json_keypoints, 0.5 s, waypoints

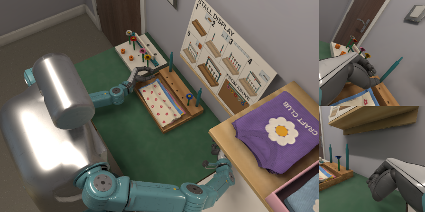R 610 -190 77, 8 74 -67, 90 24 37, 0, tips 21 44 80, 18 47 124, 6 44 75. L 556 273 99, 93 -31 -19, -32 -95 -2, 17, tips 16 -31 125, 21 -63 126, 4 -63 126. Base. Camera 64 -550 1399, 28 42 -86, 85 -53 2
{"right": {"points": [601.4, -278.9, 156.8, 601.5, -192.3, 73.1, 619.5, -187.6, 80.4], "thumb": [21.1, 43.8, 80.4], "index": [17.7, 47.4, 124.4], "middle": [5.7, 43.5, 74.9]}, "left": {"points": [443.9, 310.2, 121.6, 549.7, 255.3, 98.4, 561.6, 290.2, 99.2], "thumb": [15.5, -30.9, 124.7], "index": [20.6, -62.6, 125.8], "middle": [4.3, -63.0, 125.7]}, "base": [0.0, 0.0, 0.000]}

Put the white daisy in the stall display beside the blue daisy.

{"right": {"points": [601.5, -278.8, 157.1, 601.6, -192.2, 73.4, 619.6, -187.5, 80.7], "thumb": [21.1, 43.9, 80.5], "index": [17.7, 47.4, 124.7], "middle": [5.7, 43.5, 74.8]}, "left": {"points": [420.8, 486.8, 119.3, 537.0, 459.7, 96.5, 539.7, 496.6, 96.6], "thumb": [15.3, -30.7, 124.8], "middle": [4.4, -63.1, 125.7]}, "base": [-0.1, 0.0, 0.000]}
